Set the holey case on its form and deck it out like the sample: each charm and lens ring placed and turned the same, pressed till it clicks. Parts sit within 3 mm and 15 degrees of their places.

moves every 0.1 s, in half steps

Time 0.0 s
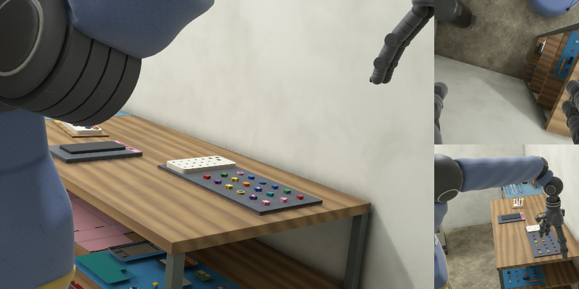C513 R590524503499600500421500562152t500408677i515590678m485590678e555416398

R496496499
B500502503
B501507511
B502514522
B503521533
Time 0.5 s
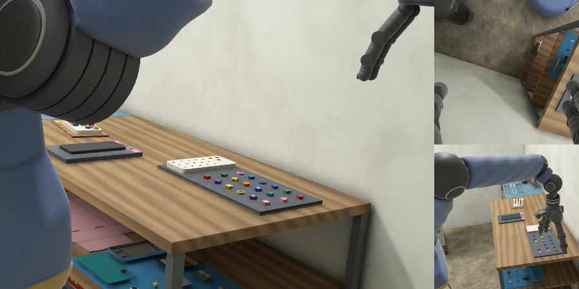C513 R584524513499600500419499558152t500408677i515590678m485590678e554416405

B503529543
B503535552
B504540561
B504545570
R498498499 B504549575
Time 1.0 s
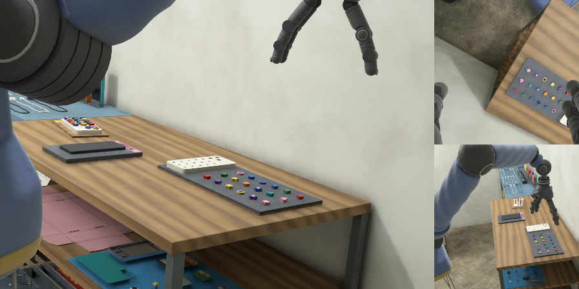C513 R550524564499600499408500540152t500408677i515590678m485590678e544416448

B504552579
B504554583
B504555584
B504554583
B504553580
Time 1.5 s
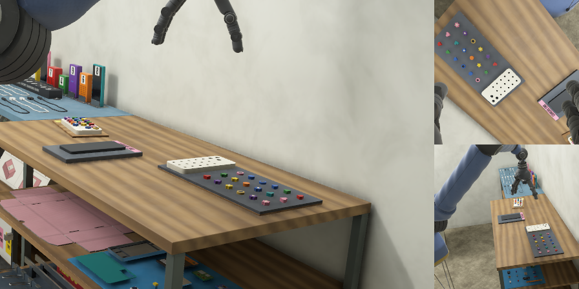C513 R485524619500600499401500511152t500408677i515590678m485590678e515416506

B504550576
B504546570
B504541564
B503536557
B503530546
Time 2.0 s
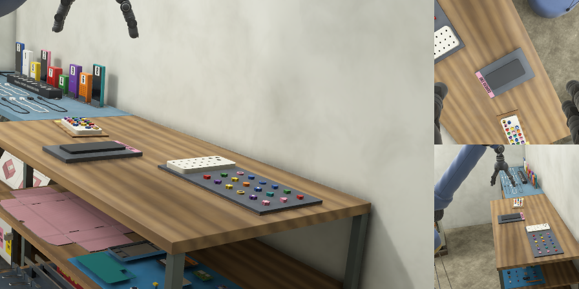C513 R425524647500600499401500488152t500408677i515590678m485590678e478416546

B503524536
B502517525
B501509513
hold
hold
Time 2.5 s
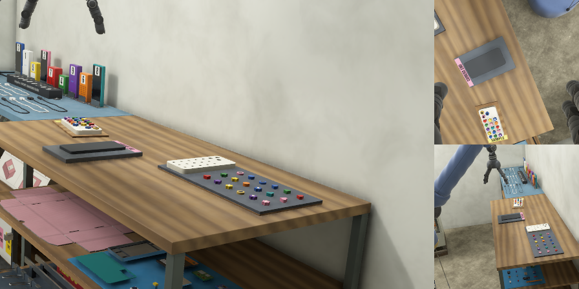C513 R408524652500600499402500482152t500408677i515590678m485590678e464416557

hold
hold
hold
R497496497
hold
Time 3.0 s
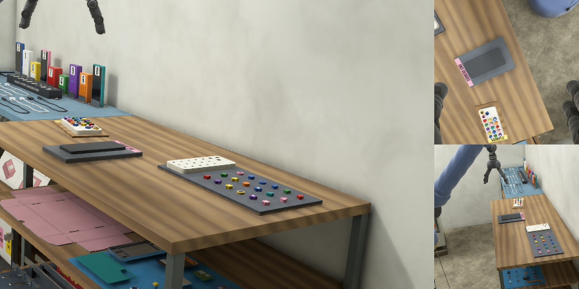C513 R408524652500600499402500482152t500408677i515590678m485590678e464416557

hold
hold
hold
hold
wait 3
R503502497500502500500t500508500i500492500m500492500
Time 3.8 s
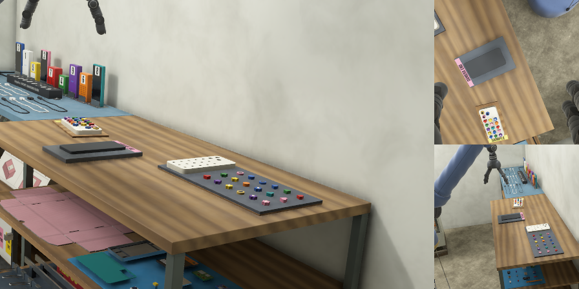C513 R409524652500600499402500482152t500408677i515590678m485590678e464416557

R512506495500504500500t500512500i500488500m500488500
R527516493500506500500t500511500i500489500m500489500
R540524491500510500500t500509499i500490499m500490499
R556536487500516500500t500507500i500489500m500489500
R568542486500522500500t500506500i500489500m500489500
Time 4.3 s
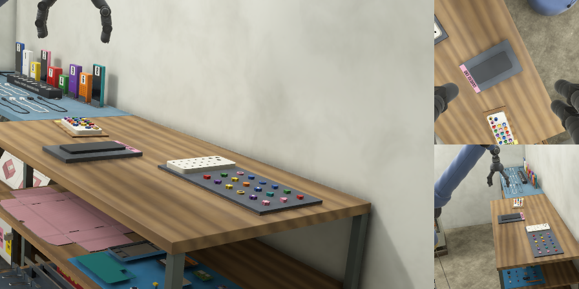C513 R417530651500600499401500489125t500424677i515572678m485572678e471420555

R579548485500526500500t500506500i500488500m500488500
R584552484501528498500t500507500i500489500m500489500
R586556483501532498500t500507500i500490500m500490500
R588556484501534498500t500508500i500495500m500495500
R587556485501534498500t500509500i500497500m500497500e541532474
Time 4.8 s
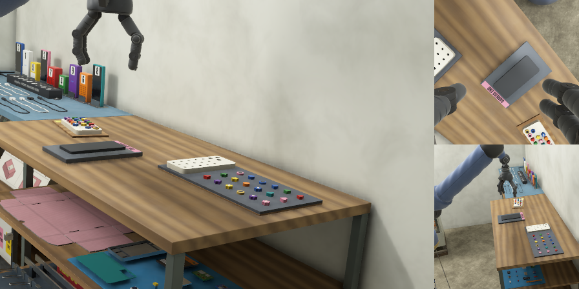C513 R439545647499600499401499516100t500435677i515557678m485557678e486433550

R587556485501534498500t500506500i500500499m500500499e534526474
R584552484501534498500t500508500i500490499m500490499e540538476
R586554483501534498500t500500499i500499500m500499500e550554479
R588556484501534498500t500505500i500496501m500496501e550558479
R588556484501534498500t500501500i500504501m500504501e545556480
